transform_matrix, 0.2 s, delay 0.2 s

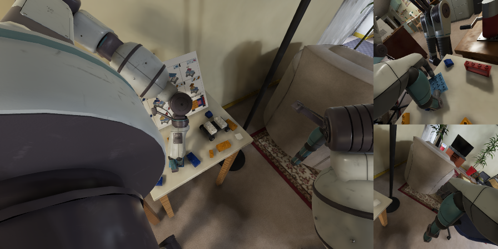R 596 73 1000, 0 0 -100, 100 0 0, 119, tips 21 -14 152, 30 130 154, 6 130 155. L 268 348 793, 0 -2 -100, 50 86 -2, 28, tips 24 -25 135, 24 -92 137, 9 -55 79. Base. Head 58 53. Camera 143 63 1455, 31 51 -80, 85 -52 0
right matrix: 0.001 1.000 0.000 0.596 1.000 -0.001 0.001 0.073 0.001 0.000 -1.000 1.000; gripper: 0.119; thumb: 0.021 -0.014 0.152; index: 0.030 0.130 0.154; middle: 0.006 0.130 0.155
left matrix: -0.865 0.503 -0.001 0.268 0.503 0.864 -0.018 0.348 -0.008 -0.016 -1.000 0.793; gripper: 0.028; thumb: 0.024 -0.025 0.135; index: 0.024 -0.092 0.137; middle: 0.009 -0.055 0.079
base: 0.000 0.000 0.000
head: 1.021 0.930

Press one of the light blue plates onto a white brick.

right matrix: 0.001 1.000 -0.001 0.597 1.000 -0.001 0.000 0.073 0.000 -0.001 -1.000 0.999
left matrix: -0.956 0.292 0.002 0.357 0.292 0.956 -0.021 0.373 -0.008 -0.020 -1.000 0.826; gripper: 0.014; thumb: 0.024 -0.031 0.134; index: 0.025 -0.086 0.135; middle: 0.009 -0.056 0.079
